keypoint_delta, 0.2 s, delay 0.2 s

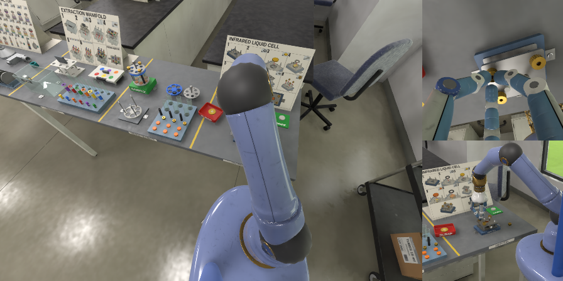R 157 620 490, -1 100 -1, 41 0 -91, 10, tips 0 -11 147, 9 5 146, -16 7 150. Base. Camera 701, 0 85 53, 100 0 0

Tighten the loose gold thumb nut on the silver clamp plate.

R500500499487500480512500522t500500500i500500500m506498496 B500500500
